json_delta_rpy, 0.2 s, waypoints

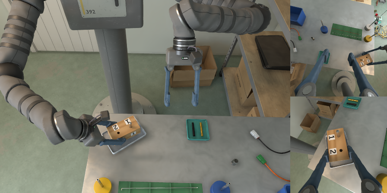R 530 34 53, -26 55 -79, 90 43 0, 59. L 511 255 231, 56 -2 -83, -4 -100 0, 70. Camera 886 121 819, -56 3 -83, 6 100 0

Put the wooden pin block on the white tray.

{"right": {"position": {"x": -2.6, "y": -1.0, "z": -16.7}, "rotation": {"roll": 0.1, "pitch": 0.0, "yaw": -0.1}, "grip": 0.36}, "left": {"position": {"x": -0.1, "y": -1.0, "z": -0.7}}}
